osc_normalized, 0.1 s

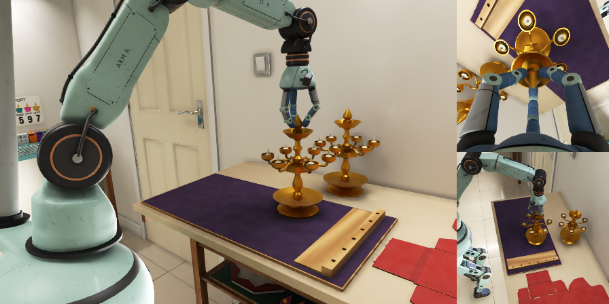R 484 -206 274, 0 0 -100, -18 98 0, 23, tips 0 -19 146, 17 9 147, -17 11 147. Base. Camera -299 -571 418, 76 60 -25, 60 -79 -6

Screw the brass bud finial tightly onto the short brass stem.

[0.000, 0.000, 0.000, 0.006, 0.000, -0.360, 0.91, 0.000, 0.041, -0.031, -0.044, -0.025, -0.050, 0.044, -0.026, -0.049, 0.000, 0.000, 0.000]
